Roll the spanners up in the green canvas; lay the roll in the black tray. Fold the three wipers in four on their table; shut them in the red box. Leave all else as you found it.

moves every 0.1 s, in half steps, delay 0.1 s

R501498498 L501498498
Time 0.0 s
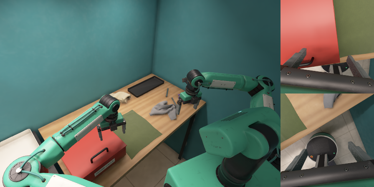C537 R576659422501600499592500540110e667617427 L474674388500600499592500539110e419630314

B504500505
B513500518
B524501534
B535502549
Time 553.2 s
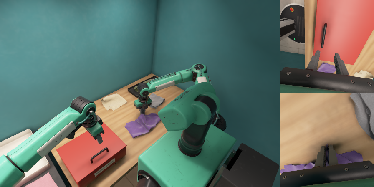C537 R515708464500600500590500545003e604629481 L460658371510599510432500573039e407616286

R503500499500500500497
hold
hold
R501500498500500500504
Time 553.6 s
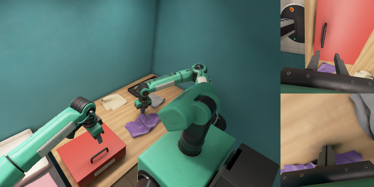C537 R515708464500600500590500545002e604629481 L460658371510599510432500573039e407616286

hold
hold
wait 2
R503500499 L504500506501514503500
R504498500499500502500 L508500515502530505500
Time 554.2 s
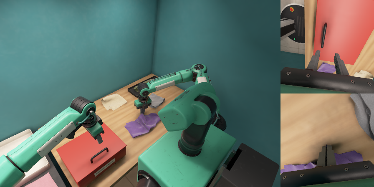C537 R515708464500600500590500545002e604629481 L460658371510599510432500574039e407616287

R506494501498500504500 L515502529502538505500
R508490502496500503500 L519504543502538505500
R510488503496500503500 L523506554502536505500e500492569
R511486501498500504500 L525506559503536504500e503494575
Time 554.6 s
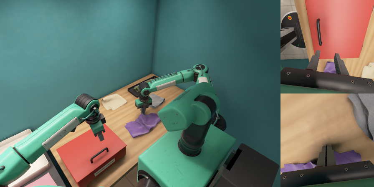C537 R517707464498600498589502545002e607630481 L463659378509599508455497589039e407615299

R513484502498500504500 L526506564505536504500e506496579
R513486502496500503500 L526508564504536506497e510498580
R512486503496500503500 L527508562502536505500e512500580
R514488503 L526510560503536504500
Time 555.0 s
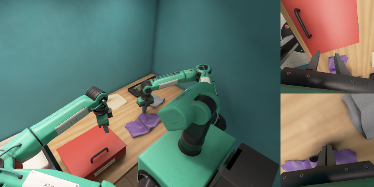C537 R519704465496600496589505544002e612630480 L469661392508599507481494598036e409614316

R514488503496500503500 L525510554503538504500
R514488503495500506500 L525510550503538504500
R517488502495500506500 L525512553503538504500
R521488503495500506500 L527514553503538504500
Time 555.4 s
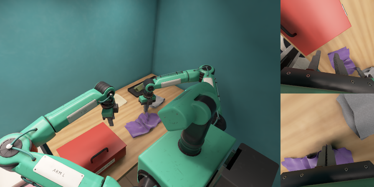C537 R522702466493599493589510544002e618631479 L474664405508600506509493599036e412616330

R521488503496500505500 L525516553503538504500
R521488503496500505500 L525516550503538504500
R521488502496500505500 L524518547502538505500e523510554
R520490501495500506500 L524520547502538505500e525510553
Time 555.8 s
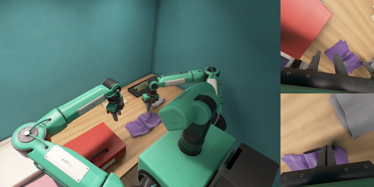C537 R527700468489599490589515544002e625632477 L480668417507600505538492592036e417619343

R517492502495500506500 L523520545503538504500e525516550
R515494501496500505500 L519522543503538504500e524520547
R513496500496500505500 L517526542503536504500e523520545
R513498500496500505500 L516532539500532504500
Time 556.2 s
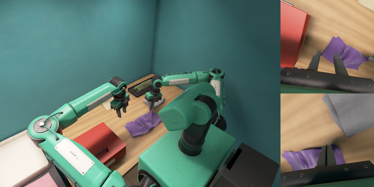C537 R530699468485598486588520543002e631634475 L485673427505600505563493578036e422622353

R513498500496500505500 L516538539498530504500
R512498499496500505500 L517540542498528504500
R512498499 L516542541500528504500
R510498498496500503500 L515544537501530503500
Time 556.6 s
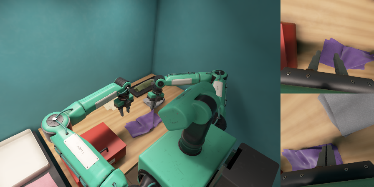C537 R533699469482597483587524542002e635635473 L488681436504600502578496562036e429627363

R508498497496500505500 L513540533501530503500
R508498497496500505500 L509534527498528504500
R506498496496500505500 L508524520498528504500
L505516509500528504500
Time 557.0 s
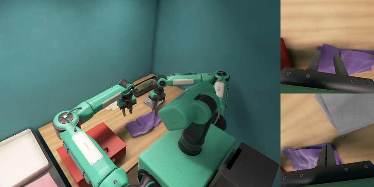C537 R535699469479596480587528542002e638636472 L491690443502600500590498543036e434632369

R501496498499500502500 L501506503501518503500
hold
hold
hold
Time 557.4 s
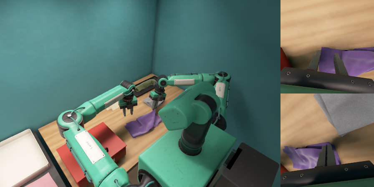C537 R535698469478595479586529541002e639637471 L491691444500600500594500533036e434633370

hold
hold
R498498495
hold
hold
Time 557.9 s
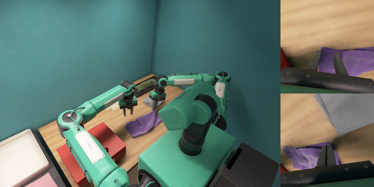C537 R535699468478595479586529541002e639637472 L491691444500600500594500533036e434633370

hold
L502508496
L504518495500498500500
L506530496500496500500
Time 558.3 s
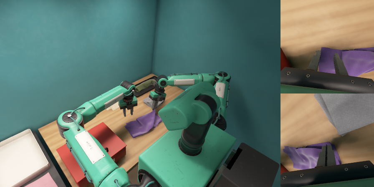C537 R535699468478595479586529541002e639637472 L492693444500600500594500534036e434634370

L508538497500494500500
L507544495500494500500
L504542495500494500500
L502538496
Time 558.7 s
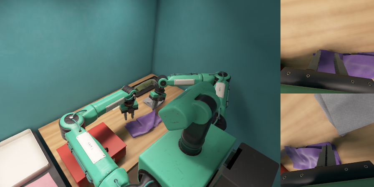C537 R535699468478595479586529541002e639637472 L493702444500600500593500538036e435638371

L500534496
L499526497
L499516497
hold
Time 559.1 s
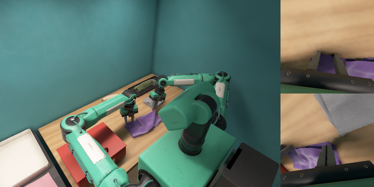C537 R535699468478595479586529541002e639637472 L493708444500600500592500538036e435642371

hold
L501500498500500500494
hold
L499500497500500500497
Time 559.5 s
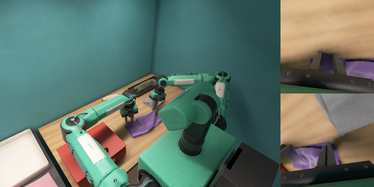C537 R535699468478595479586529541002e639637472 L493708444501600500592500538030e435642371

hold
L499500497502500501494
hold
L500500496500500500497
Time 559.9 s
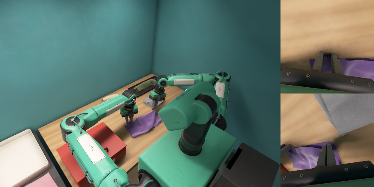C537 R535699468478595479586529541002e639637472 L493708444500600500592499538021e435642371

hold
hold
L499500497500500500494
hold
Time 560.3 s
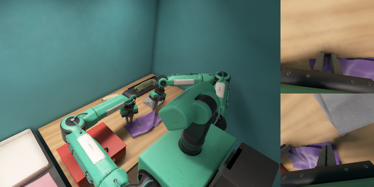C537 R535699468478595479586529541002e639637472 L493708444501600500592499538012e435642371

L499500497500500500496
hold
L499500497500500500497
hold
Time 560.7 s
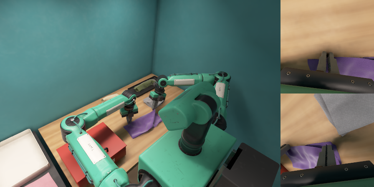C537 R535699468478595479586529541002e639637472 L493708444501600500592499538002e435642371

hold
hold
L499500497500500500497
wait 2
R499494497501500503500 L500494496504498502504
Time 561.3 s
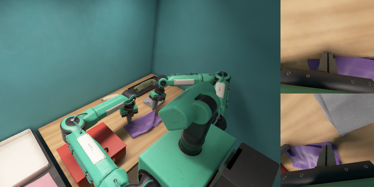C537 R535699468478595479586529541002e639637472 L493708444501600500592499538002e435642371

R500490496505498504500 L501484494506498501500
R501486494505496503500 L502470492507498499500
R501482489505496503500 L501458489508496497500
R499478488505496503500 L500450487508496497500
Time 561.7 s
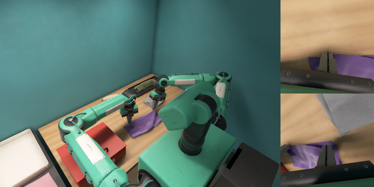C537 R535697468476595481585530544002e640636471 L493704443501600504592497540002e432639369

R496472489505496503500 L500444487507498499500
R496468489505496503500 L501440485507496499500
R496466489505498504500 L501440485509496500500
R494462490506496505500 L500440482511496501500
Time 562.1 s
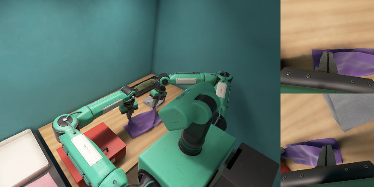C537 R534692466475595484583530547002e640636471 L493694441502600509591494542002e430634366

R492452489510494507500 L498438481510496503500e490460479
R490440488512494508500e499480497 L497434479510496503500
R488430488512496508500 L498428477512494503500
R486422487510496507500 L497426474512494503500
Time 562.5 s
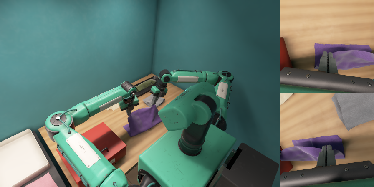C537 R532680465470595490580530552002e641632470 L493679437500598518589492544002e427624359

R486422487510494507500 L496428476512496503500
R489424490512494508500 L494432481512496503500
R489428490512494508500 L494432486512496503500
R488432492510494507500 L492434489510494503500
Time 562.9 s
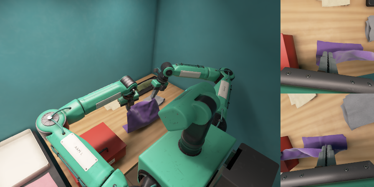C537 R530664463465594497576530558002e640628470 L492664433496596527588490547002e425616354

R487436496508496506500e487470500 L490436493508496502500
R484436501506496505500e484470501 L487438496508496502500
R482434505506496505500 L483436498508496502500
R478436509508496506500 L481436502508496502500
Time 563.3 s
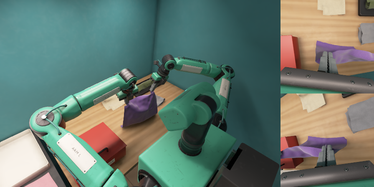C537 R527650463461592501573530562002e636622470 L489650432494594533587489549002e425609350

R476440513508496506500 L482440505508496502500
R475448514507494504500 L481448506508496502500
R475456514507494504500 L480456508508498502500
R474466516508496506500 L479466510508498502500
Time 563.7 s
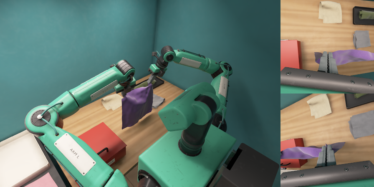C537 R522638466458591504569529566002e631618471 L485639434492592538585487550002e425605347

R474478516508498506500 L479478510508496502500
R473488518505498504500 L480488514
R471494523e478488505 L475496519
R467498526502500501500 L470500525502500501500
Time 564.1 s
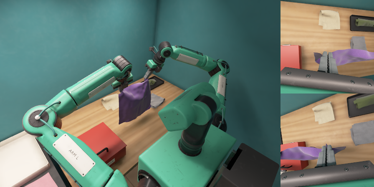C537 R516635471455589507567528568002e627615472 L481635438490591541585486551002e425605347

R465498530504500502500 L464500527
R463498531 L463498531502500501500e502502505
R462498532 L461498534501500503500e503504508
R464500533502500501500 L462496532503500504500
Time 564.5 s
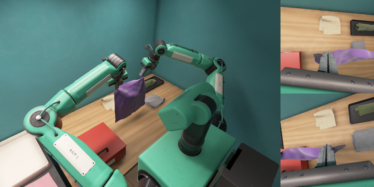C537 R508635478454589508567528569002e620614474 L473635445490590542585486551002e425606348

R464498532 L463498531
R467498526 L466498528
R473498523503500504500 L472498524502500501500
R481496515 L480498517
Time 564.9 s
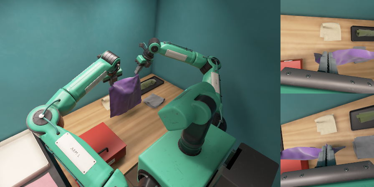C537 R501635486454588508567528569002e614613476 L465635452489590543585486551002e426608350

R489496508 L487498509
L493498501502498501500
hold
hold
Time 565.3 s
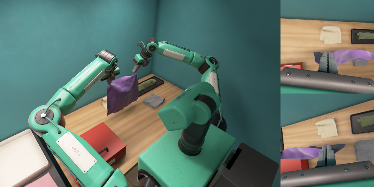C537 R499635488453588509567528569002e613613476 L463635455488589543585486551002e426608351

hold
hold
R499498497
hold
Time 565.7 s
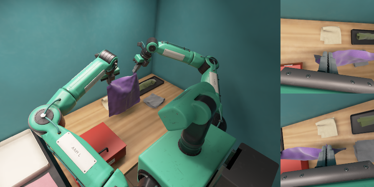C537 R499635488453588509567528569002e613613476 L463635455488589543585486551002e426608351

hold
hold
hold
hold
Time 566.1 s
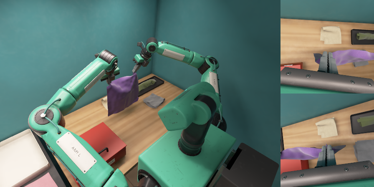C537 R499635488453588509567528569002e613613476 L463635455488589543585486551002e426608351

hold
hold
hold
hold
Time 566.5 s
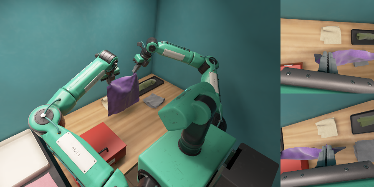C537 R499635488453588509567528569002e613613476 L463635455488589543585486551002e426608351

hold
hold
hold
hold
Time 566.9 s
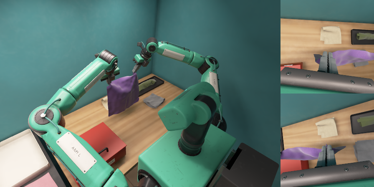C537 R499635488453588509567528569002e613613476 L463635455488589543585486551002e426608351

hold
hold
hold
hold
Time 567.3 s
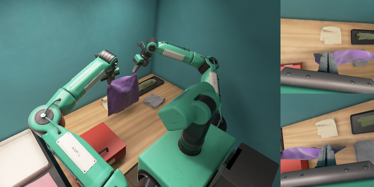C537 R499635488453588509567528569002e613613476 L463635455488589543585486551002e426608351

hold
hold
hold
hold
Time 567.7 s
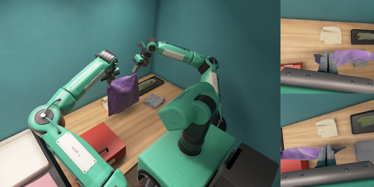C537 R499635488453588509567528569002e613613476 L463635455488589543585486551002e426608351

hold
hold
hold
hold
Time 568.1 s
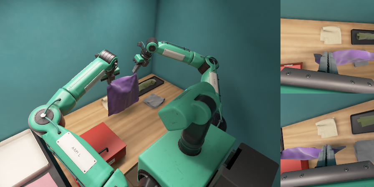C537 R499635488453588509567528569002e613613476 L463635455488589543585486551002e426608351

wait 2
R512504488 L510504485498500499500
R524512478499500497500e520502496 L520512472497500496500
R536518468497500496500 L530518461497500496500
R540524459495500496500 L533524456497502496500
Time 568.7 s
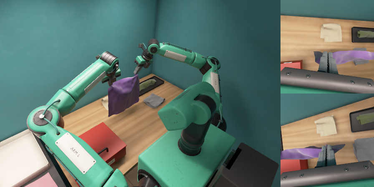C537 R503638484454589509567528569002e617614475 L467638450490590542585486552002e425609349

R541532458495498496500 L537532456495502496500
R537536460494498495500 L536538458494500495500
R537540460493500492500 L535542459492500494500
R535542459493500492500 L535544461493500492500
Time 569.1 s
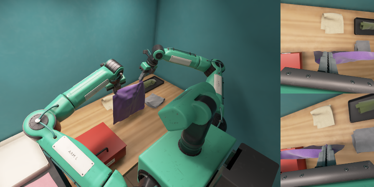C537 R511645476458590505568528568002e624619474 L474646441493592538584485551002e422612347

R532544462493500492500e521514497 L534542463493500492500
R531542464492500494500e522512495 L533542465493500492500
R530540466494500495500 L529542468493500492500
R529540468495500493500 L527540469494500495500
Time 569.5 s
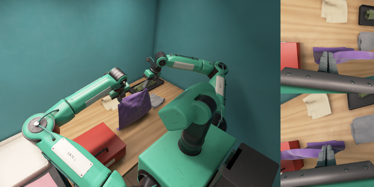C537 R518655468462592500569529566002e630622473 L481655434498594533584483552002e420616347

R529542468493498492500 L529542468494500495500
R529542468493498492500 L530542466493500492500
R529544468493500492500 L530542466493500492500e496516500
R531544464493500492500 L533546465493500492500e496518503
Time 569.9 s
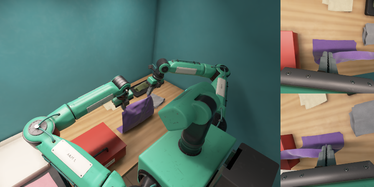C537 R524665462467594495571528565002e634626472 L487665427502596529583482553002e419620347

R532546462492500494500 L534548463493500492500
R533546465492500494500 L533548465493500492500
R533544465493500492500 L531544464491500491500
R530540466493500492500 L530540466491500491500
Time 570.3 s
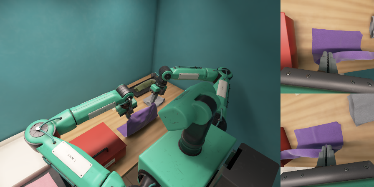C537 R532675454472595490572528563002e638630471 L494675420508597523581480555002e418625348

R530536466493500492500 L530536466492500494500
R530534466493500492500 L532536467494500495500
R530534466492500494500 L532534467495500493500
R530532466494498495500 L530534466493500492500
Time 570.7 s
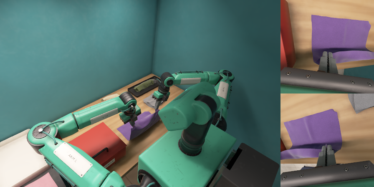C537 R538683447477596484574528561002e642634469 L501683413513598518581480556002e418630349

R529528468495500493500 L527528469493500492500
R525524472493500492500e509500495 L525524472495500493500
R518518478492500494500e504500497 L518518478494500495500
R512510486494500495500 L512512484494500495500
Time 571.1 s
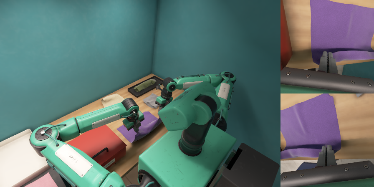C537 R543688442481596480575527560002e644635468 L506688408517598514580478557002e418634350

R506504492 L506504492495500496500
R503500495499500497500
hold
hold
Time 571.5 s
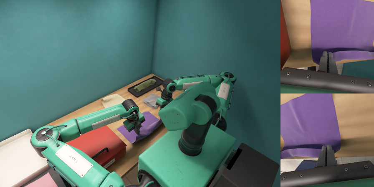C537 R544689441483596477576527560002e644635468 L507689407519598511579478557002e418636350

R496490503501504498500 L496490500501500503500
R492482507501508498500 L490482506
R486472511502512496500 L483472512501498503500
R482466514502512496500 L477466515500498504500
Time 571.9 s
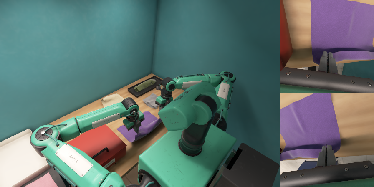C537 R542686443484596479579525556002e642634469 L505686408518598511579479558002e418634350

R480468517504510497500 L474470521500498504500
R480476519504512497500 L473478523500498504500
R479488521502514496500 L475488523500498504500
R478496523502514496500 L475496523500496504500e502490501
